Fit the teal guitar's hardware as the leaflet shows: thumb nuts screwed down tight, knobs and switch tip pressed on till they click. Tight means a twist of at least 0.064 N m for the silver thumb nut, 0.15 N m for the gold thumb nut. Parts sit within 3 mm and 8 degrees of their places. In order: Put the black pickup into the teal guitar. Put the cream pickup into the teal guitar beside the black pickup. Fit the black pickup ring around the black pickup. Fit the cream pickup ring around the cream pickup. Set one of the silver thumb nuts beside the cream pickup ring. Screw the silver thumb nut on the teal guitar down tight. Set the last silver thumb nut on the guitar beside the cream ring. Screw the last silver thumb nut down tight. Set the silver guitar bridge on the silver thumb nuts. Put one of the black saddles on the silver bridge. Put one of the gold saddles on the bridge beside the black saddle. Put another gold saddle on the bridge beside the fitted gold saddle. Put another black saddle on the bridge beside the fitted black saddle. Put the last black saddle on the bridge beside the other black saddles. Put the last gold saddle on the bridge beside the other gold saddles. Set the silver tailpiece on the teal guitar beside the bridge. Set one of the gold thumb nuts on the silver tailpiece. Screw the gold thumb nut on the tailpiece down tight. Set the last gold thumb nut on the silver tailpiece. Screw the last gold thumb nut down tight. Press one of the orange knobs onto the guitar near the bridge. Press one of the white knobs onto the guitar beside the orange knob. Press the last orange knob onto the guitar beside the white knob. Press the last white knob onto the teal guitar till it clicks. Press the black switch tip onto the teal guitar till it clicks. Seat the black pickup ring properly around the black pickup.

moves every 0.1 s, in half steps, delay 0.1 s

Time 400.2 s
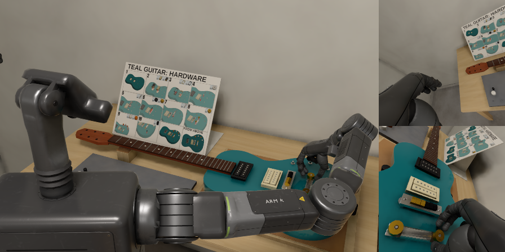C531 R591687485500600500428500569027t516526624i524568625m506568625r490541567l479539559e573647406 L370592478501600501500501400096t515512623i521394624m504394625r487393622l472396602e320601431

hold
hold
R500500500
R500502500500494500500
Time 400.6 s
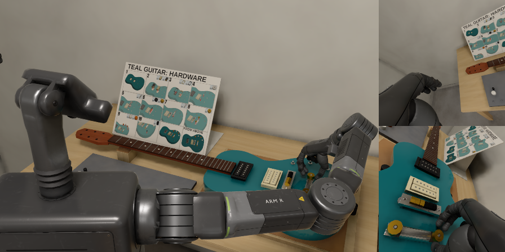C531 R591687485500600500428500569027t515526624i524568625m506568625r490541567l479539559e573647406 L369592478501600501500501400096t515512623i521394624m504394625r487393622l472396602e320601431

R500502500500464500500
R500500500502430499500
R495498503500432500500
R494496501498462501500
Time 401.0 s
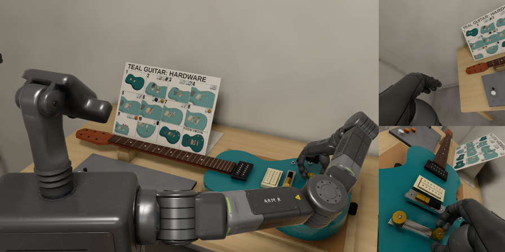C531 R592688485500600501414500551027t515526624i524568625m506568625r490541567l479539559e570650416 L370591478501600501500501400096t515512623i521394624m504394625r487393622l472396602e320601431

R496496497497488499500
hold
hold
hold
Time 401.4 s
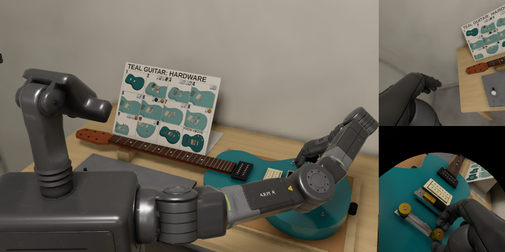C531 R591687486500600500407500536027t515526624i524568625m506568625r490541567l479539559e567649424 L369592478501600501500501400096t515512623i521394624m504394625r487393622l472396602e320601431

Rt500505500i500495500m500494500
Rt500511500i500489500m500490500
Rt500504500i500499500m500498500r500500499
Rt501513496i499495498m500495497r500500497l500500498
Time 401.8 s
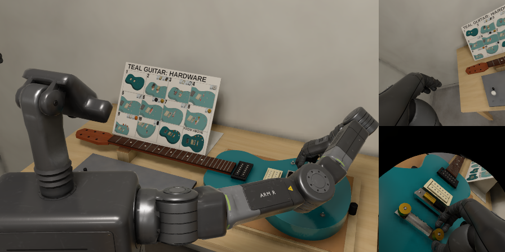C531 R591688486500600500407500536022t515528624i524566625m506565625r490541567l479539559e567649424 L370592478501600501500501400096t515512623i521394624m504394625r487393622l472396602e320601431

Rt503522491i498491496m500492495l501500497
Rt503526489i498488496m500489495r500500497
Rt503524490m500491496r500500497l501501497
Ri498487496m500490496
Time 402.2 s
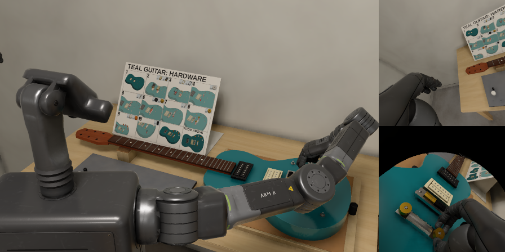C531 R592688485500600500407500536012t515534623i524562625m506560624r490540563l479539557e567649424 L370592478501600501500501400096t515512623i521394624m504394625r487393622l472396602e320601431

R496496500502514499500r500500497l500500498
R496496500502534499500i498488496m499490496r500500497l500500498
R497496499500550500500
R497496499500556500500t504524490r500501497l500501498
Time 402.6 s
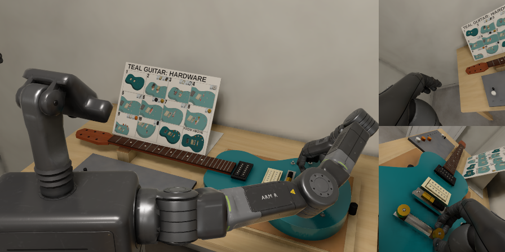C531 R592688485500600500411500545012t514534623i524561625m506560624r491540560l479540554e569650418 L369592478501600501500501400096t515512623i521394624m504394625r487393622l472396602e320601431

R496496500501544502500
hold
Rt508524491r499501499l500501499
R496496502502500499500
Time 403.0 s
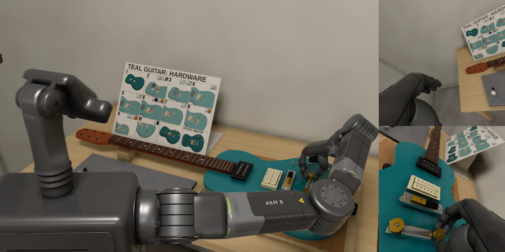C531 R592688485500600500427500569012t511534623i524561625m506560624r491541557l479541552e572648407 L370591478501600501500501400096t515512623i521394624m504394625r487393622l472396602e320601431

hold
Rt508525490r500501499
R498496501500504500500
R498496501500524500500
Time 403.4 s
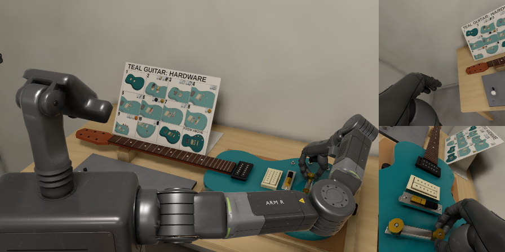C531 R591688485500600500427500569012t512533623i524561625m506560624r490542557l478541551e573648406 L370592478501600501500501400096t515512623i521394624m504394625r487393622l472396602e320601431

R498496501500544500500
R496496500500554500500t509525490
R496496500500550500500
R496496500500532500500
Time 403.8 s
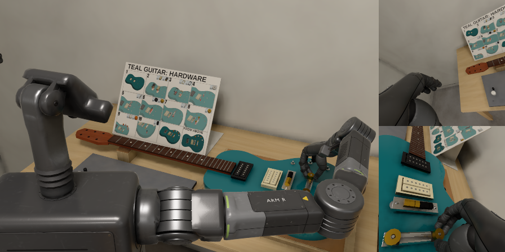C531 R592688485500600500447500585011t511533623i524560624m506559624r490543556l478541551e574640398 L370592478501600501500501400096t515512623i521394624m504394625r487393622l472396602e320601431

Rt511525490
hold
hold
Rt512524490
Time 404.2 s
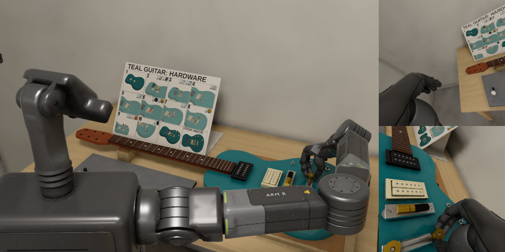C531 R592688485500600499459500591011t511533623i524560624m506560624r490543556l478541551e574634394 L370592478501600501500501400096t515512623i521394624m504394625r487393622l472396602e320601431

Rt506512496i499495498m500495498
Rt500499500i500501500m500499500
Rm500501500
Rt501499500i500502500m500502500
Rt501499500i500503500m500503500
Rt502498500i500504500m500504500
Rt504496500i500504500m500504500r500499504l500499503
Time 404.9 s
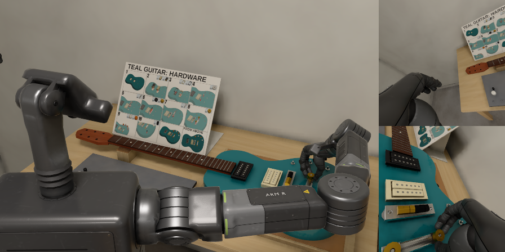C531 R591687485500600500459500591017t509530623i524562624m506562624r490543556l478541551e574634394 L369592478501600501500501400096t515512623i521394624m504394625r487393622l472396602e320601431

Rt505495501i500503501m500504501
Rt504497501i500503501r500497505l501497504
Rt502499501m501502501r500499505l501499504
R500498500502476499500r500499505l501499504
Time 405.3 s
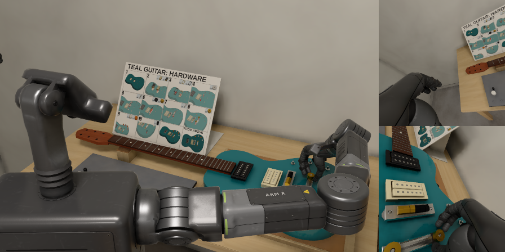C531 R591687485500600500459500591027t514525624i524567625m506567625r490541560l478540554e574634394 L369592478501600501500501400096t515512623i521394624m504394625r487393622l472396602e320601431

R502496499502440499500r500501503
R500498500500414500500r500500502l500500502
R498502501497408499500
R495500503497410499500l500500501
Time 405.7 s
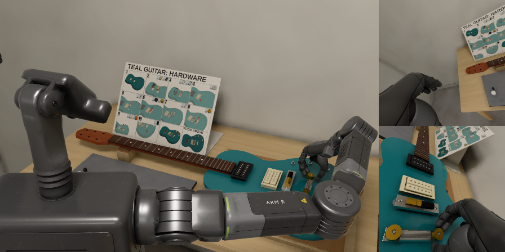C531 R592687485500600501431499572027t515525625i524568625m507568625r490540565l479539558e573648404 L370591478501600501500501400096t515512623i521394624m504394625r487393622l472396602e320601431

R494494501497438499500
R493492499499470498500
hold
hold
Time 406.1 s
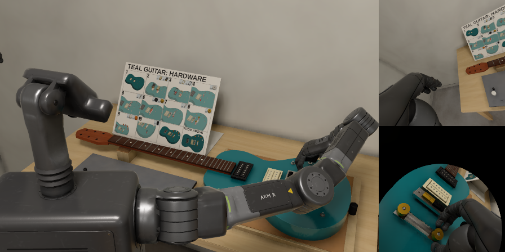C531 R591688486500600500407500536027t515525625i524568625m507568625r490540566l479539559e567651424 L369592479501600501500501400096t515512623i521394624m504394625r487393622l472396602e320601431

hold
Rt500503500i500499500m500498500
Rt500506500i500493500m500495500
Rt500506500i500490500m500495500
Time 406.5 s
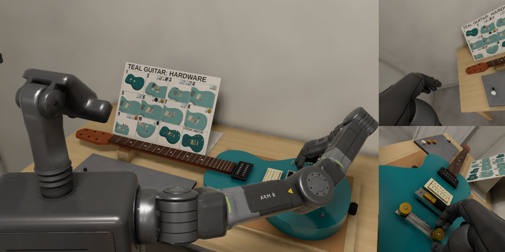C531 R591688486500600500406500535026t515526625i524567625m507567625r490540566l479539559e567651424 L370592478501600501500501400096t515512623i521394624m504394625r487393622l472396602e320601431

Rt500506500i500495500m500495500
Rt500501500i500498500m500495500
Rt501505498i499497499m500499499
Rt502516495i498491497m499495497r500500498l500500499
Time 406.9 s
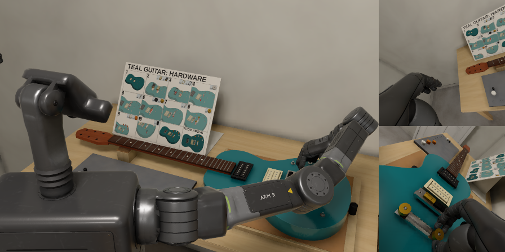C531 R591687486500600500406500535017t514530625i524561626m507561626r490540566l479539559e567651424 L369592478501600501500501400096t515512623i521394624m504394625r487393622l472396602e320601431

Rt503523492i498488496m499492496r500500497l501500497
Rt502518494i498490496m499493497
Rt503520493i498488496m500493497r500500497l501501497
R496496497500502500500r500500497l501500497
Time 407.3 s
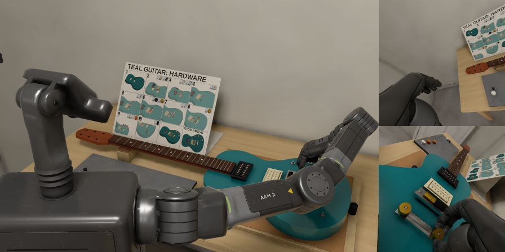C531 R592688486500600500407500535013t514532624i524561625m506560624r490540563l479539557e567651424 L370592478501600501500501400096t515512623i521394624m504394625r487393622l472396602e320601431

R497496499500518500500l500500498
R499498498500538500500t504521493i498488496m500493497r500500497l500500498
R498496496500552500500l500500498e528500420
R496496497500556500500t505519493r500501497l500501498
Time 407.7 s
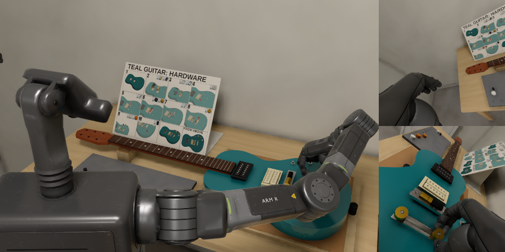C531 R592688486500600500414501551012t512532624i524560625m506559624r490540559l479539554e569652419 L369592478501600501500501400096t515512623i521394624m504394625r487393622l472396602e320601431

R497496499501538502500t507522492i497487495m499492496
Rt508525491i497487495m499490496l500501499
R498496501503504501500t508526490i497487495m499489495r499501499l500501499
Rt509527489i497486494
